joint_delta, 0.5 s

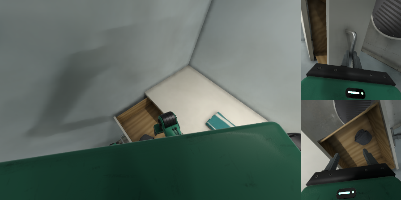R joints -19 -5 -19 124 -9 -105 5, 312 -113 890, 1 4 -100, -16 99 3, 77. L joints 1 47 -68 93 29 -2 83, 299 158 716, 36 -66 -66, -34 57 -75, 12. Torso joints 833. Base. Camera 120 -8 1609, 52 -8 -85, -14 -99 0

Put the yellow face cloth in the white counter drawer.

R484508703545583500552490 L500500501500500500500494 B500500500
